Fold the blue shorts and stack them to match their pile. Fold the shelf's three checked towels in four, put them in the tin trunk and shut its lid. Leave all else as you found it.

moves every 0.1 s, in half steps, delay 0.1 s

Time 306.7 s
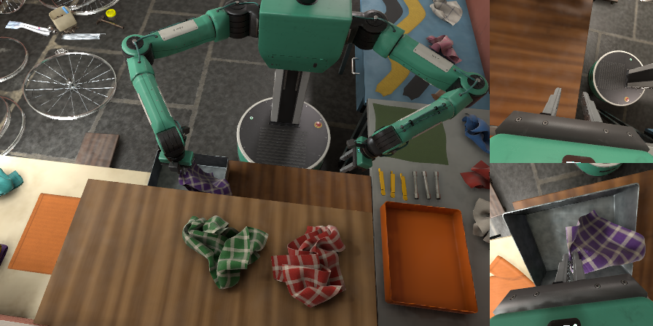C563 R436785388500600500599500484007e402720474 L586787393458591507515500599041e689735437

hold
R501498502
hold
hold
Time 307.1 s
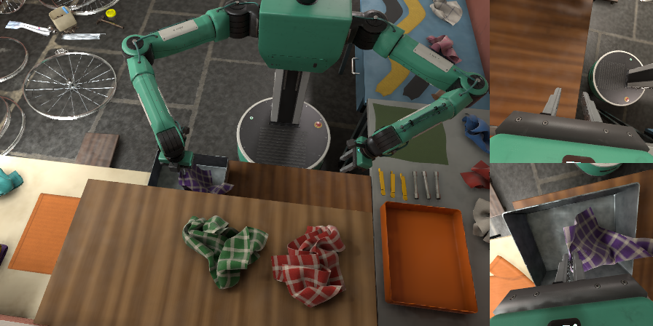C563 R436785388500600500599500484007e402720474 L586787393458591507515500599041e689735437

hold
hold
hold
hold
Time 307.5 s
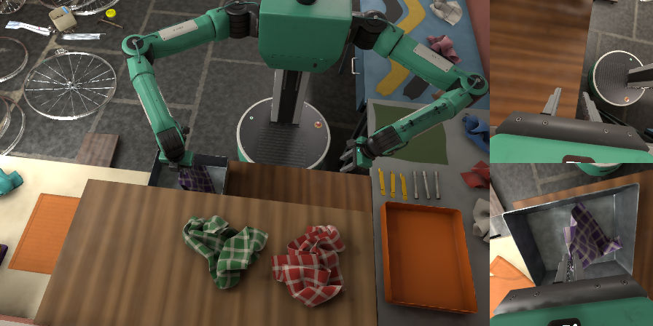C563 R436785388500600500599500484007e402720474 L586787393458591507515500599041e689735437

hold
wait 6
R502480503
R504460502
R507438503
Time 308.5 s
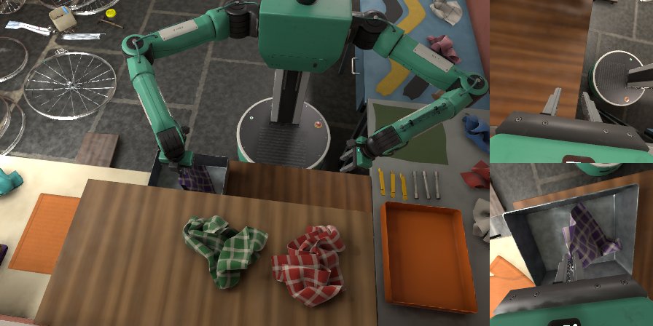C563 R436784388500600500599500484007e402719474 L586787393458591507515500599041e689735437

R509426503
R509416503
R509416503
R514416503e510466490
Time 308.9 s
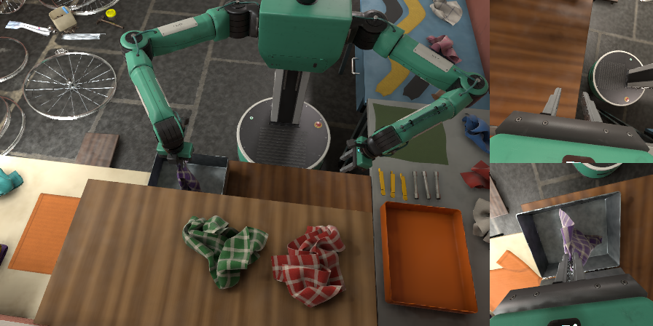C563 R437769388500600499599500484007e403715474 L586787393458591507515500599041e689735437

R518420502e514464485
R521418503
R523420501
R524420503
